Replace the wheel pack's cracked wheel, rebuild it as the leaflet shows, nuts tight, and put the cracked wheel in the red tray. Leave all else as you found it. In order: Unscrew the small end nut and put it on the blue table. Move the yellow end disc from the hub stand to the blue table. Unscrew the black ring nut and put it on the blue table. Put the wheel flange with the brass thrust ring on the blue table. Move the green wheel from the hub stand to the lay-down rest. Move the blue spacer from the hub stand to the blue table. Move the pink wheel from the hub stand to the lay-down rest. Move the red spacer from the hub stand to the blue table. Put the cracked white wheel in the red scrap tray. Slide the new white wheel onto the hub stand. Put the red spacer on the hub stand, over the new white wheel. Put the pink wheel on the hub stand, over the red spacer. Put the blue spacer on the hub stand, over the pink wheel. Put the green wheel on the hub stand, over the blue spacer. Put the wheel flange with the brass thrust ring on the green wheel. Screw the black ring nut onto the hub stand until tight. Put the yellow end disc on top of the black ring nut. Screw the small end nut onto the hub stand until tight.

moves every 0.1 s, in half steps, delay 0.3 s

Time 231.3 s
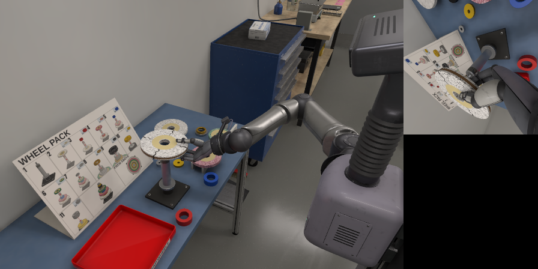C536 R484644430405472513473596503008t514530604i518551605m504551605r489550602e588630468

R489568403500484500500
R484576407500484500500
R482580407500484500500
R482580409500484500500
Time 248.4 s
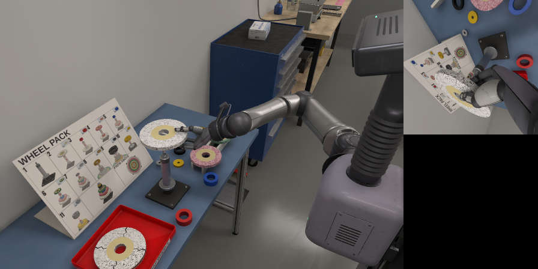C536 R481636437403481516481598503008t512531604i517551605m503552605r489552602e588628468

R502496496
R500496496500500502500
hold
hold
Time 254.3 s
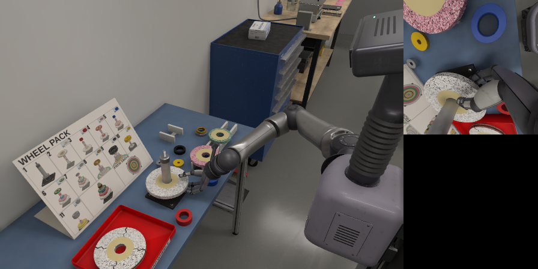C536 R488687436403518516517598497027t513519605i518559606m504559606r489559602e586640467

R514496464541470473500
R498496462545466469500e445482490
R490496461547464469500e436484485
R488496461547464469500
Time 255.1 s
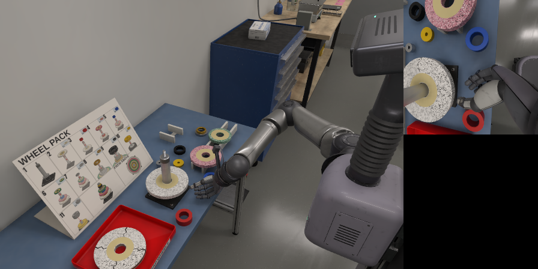C536 R495687424410543496536580548027t513519605i518559606m504559606r489559602e575634464

R486496461547464471500
R485496459547466471500
R485496459547466469500e434476447
R487496459547466469500e440480446
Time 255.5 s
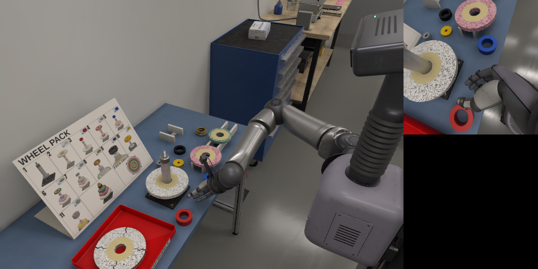C536 R493687417421561492535554577027t513519605i518559606m504559606r489559602e562629457

R487496459545464471500
R488496461543466471500
R488496465538472476500
R491496473530478481500
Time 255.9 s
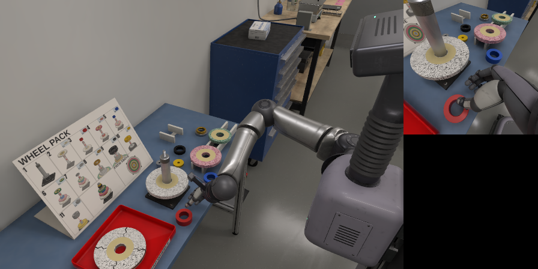C536 R491687410436577497523523595027t513519605i518559606m504559606r489559602e550625447

R494498483519486488500
R499498492
hold
hold
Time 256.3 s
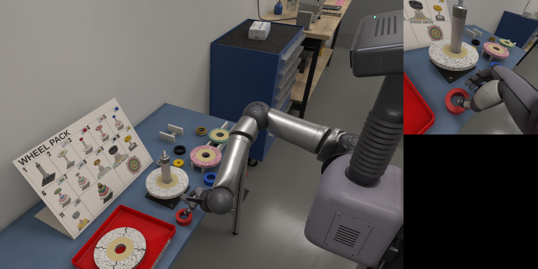C536 R490687405447585504510501600027t513519605i518559606m504559606r489559602e544622439

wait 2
Rt500497501i500505501m500502500
Rt500488501i500515501m500509501r501490494
Rt500478500i501524500m501520501r502478480
Rt500474498i502524498m501526500r502475463
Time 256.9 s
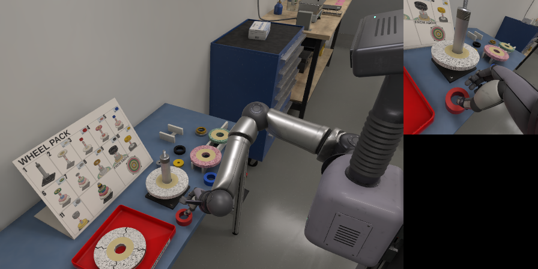C536 R490687405448585505509500600028t513519605i518560606m504560606r489559602e544621438

Rt500480497i502517497m501522498r503484464
Ri501508498r502496474
Rr500499490
Rr500500495
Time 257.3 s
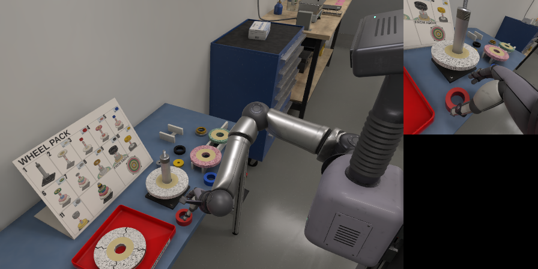C536 R490687405448585505509500600079t512494604i520586605m505585606r492533568e544621438

Rr499500497
hold
hold
hold
R500504498t500502501i500499500m500498500
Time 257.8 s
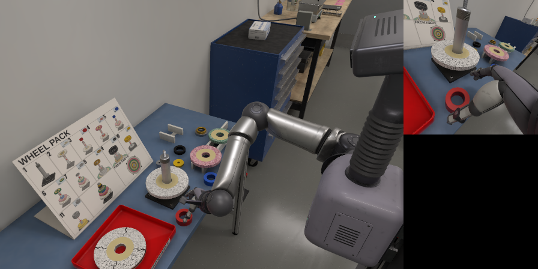C536 R490687405448585505509500600080t512489603i520589604m505590605r491533555e544621438

R496522498t500509501i500495501m500494500
R490544499500500502500i500494501
R486558500t500507501i500493501m500494501
R486558500i500498500m500498500
R492538499t500509501i500495500m500495500r500501499
R496518498t500501500i500499500m501497500r500501500
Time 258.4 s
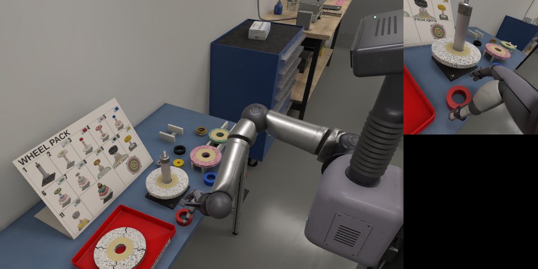C536 R489692405447585505509500600074t512497604i520584605m505585605r491533555e542625437

Rt500509501i500496501m500496501r500500499
Rt500496499i500501500m501500500r500500501
hold
Rt500500499i500499499m500496499
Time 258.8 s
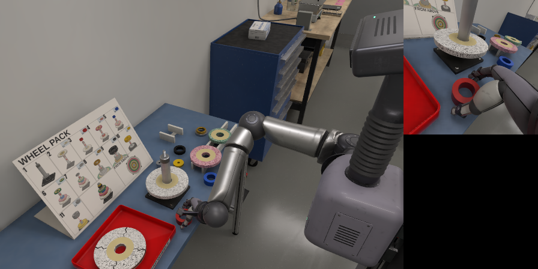C536 R487698405447585505509500600065t512502605i520580605m505580605r491534555e542628435

R502498500t500511500i500490500m500488500
R502496500t500513500i500489500m500488500
Rt500505500i500489500m500493500
R500498500t500498500i500501500m499500500
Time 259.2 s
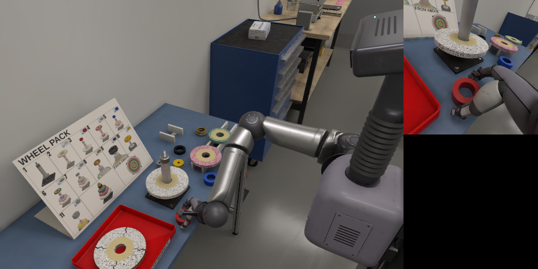C536 R487698405447585505509500600064t512502604i520579605m506578605r491534556e542628435

Rt501506500i500499500m500497500r500500499
R500494500t501515499i499497500m500495499r500500497
R502468500t501520498i499492500m500492499
R498436502t501517498
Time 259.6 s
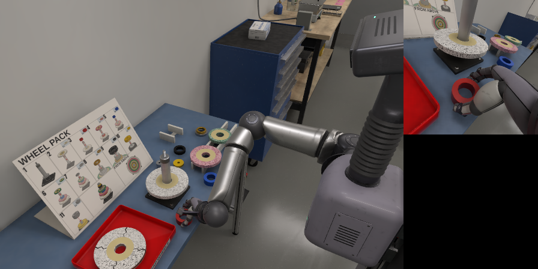C536 R487698405447585505509500600052t512506604i520571606m505571605r491534556e542628436

R492404515t501517498i499490499m500489498r500500498e519448522
R483382530r500500498e527440529
R475370547r500500498e538432536
R471364560t501518497i500492499m500490498r500500498e542432534
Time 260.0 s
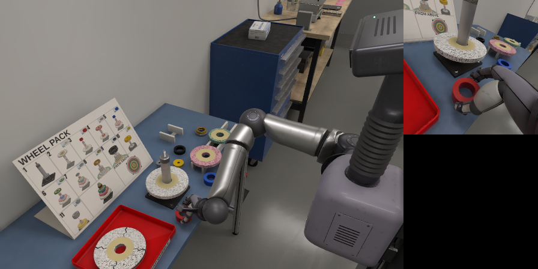C536 R487691406447585505509500600049t512510605i520571606m505571605r491534553e543622438

R467364564e544436529
R465364566r500501498e541442522
R461368569e538450518
R460380571
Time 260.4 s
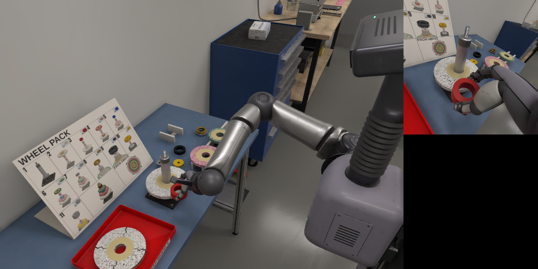C536 R482668415447585505509500600048t512509605i520570605m505570605r491534550e551610444

R462426573500500500500t501518498r500501498
R465476566
R475504545
R488506521
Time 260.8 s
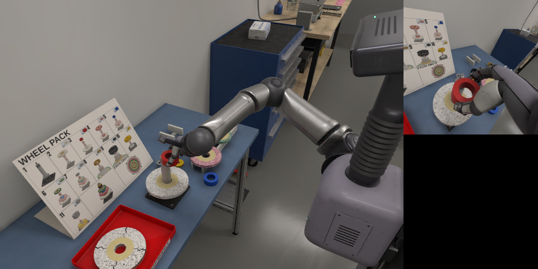C536 R475646428447585504509500600048t512509604i520570605m505570605r491535549e556603447

hold
hold
hold
R500512496
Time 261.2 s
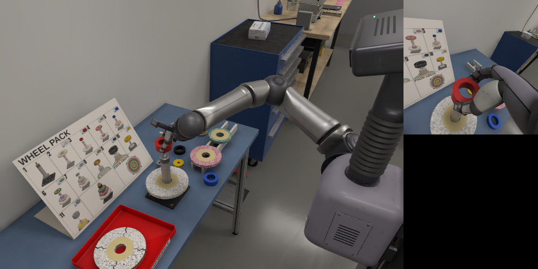C536 R471645436447585504509500600048t512509604i520570605m505570605r491536547e557604448

R499528494
R501540494
R502540496
R502532498
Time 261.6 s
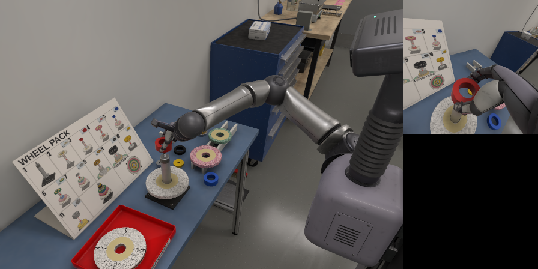C536 R471646436447585505509500600048t512509604i520570605m505570605r491536547e556605448

R502522498
R502514496
R502516496
R502536498
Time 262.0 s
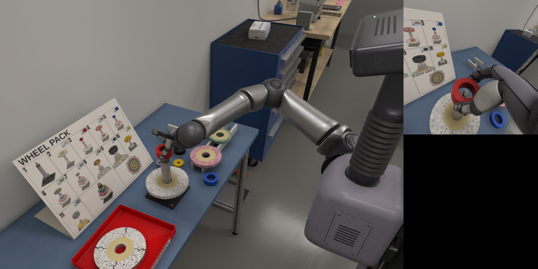C536 R471653435447585505509500600048t512509604i520570605m505570605r491536547e556607448

R500560498
R500578498
R502582498e486542500
R502582498e486548500
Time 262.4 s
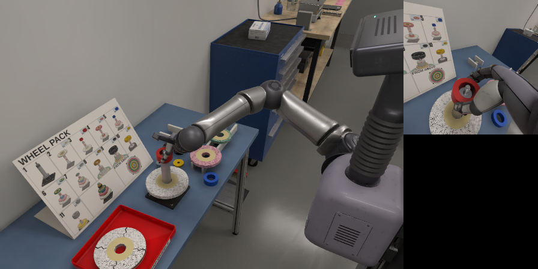C536 R471658435447585505509500600048t512509604i520570605m505570605r491536547e555610448

R502580498
R502566498
R502550498
R502528498
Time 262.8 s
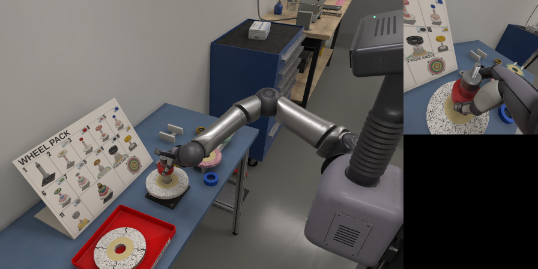C536 R471674435447585505509500600048t512509604i520570605m505570605r491536547e552618448

hold
hold
hold
hold
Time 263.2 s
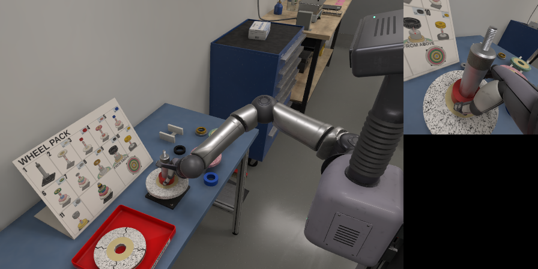C536 R471683435447585505509500600048t512509604i520570605m505570605r491536547e551621448

Rt501514499i499494500m500493499
Rt500505500i500498500m500498500
Rt500499500i500501500m500501500
Rt500498500i500502500m500502500
Rt500497500i500503500m500503500
Rt500496500i500504500m500504500
R500498498t500491500i500508500m500508500r500499504
Rt500493500
Ri499505500r500499504
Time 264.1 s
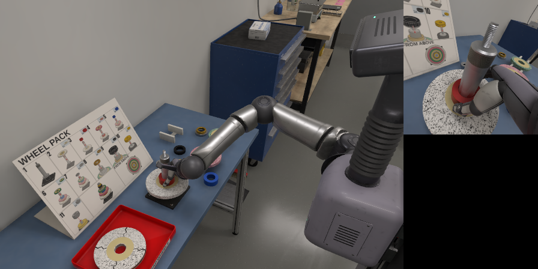C536 R471683435447585505509500600055t512505605i521573605m505574605r491536547e551621448

Rr500499504
Rr500499504
hold
R504494498r500500502
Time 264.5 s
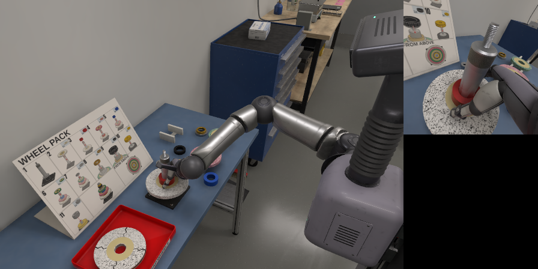C536 R471683435447585505509500600069t512498605i520580605m505580605r491534552e551621448

R520480496
R538466494
R559456491
R576452493
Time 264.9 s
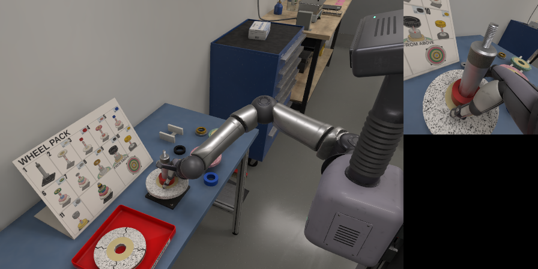C536 R472682435447585505509500600070t512498605i520581605m505580605r491534555e552620448

R592458498494506505500
R601468507485516512500
R593484518474528521500
R574498530467536530500
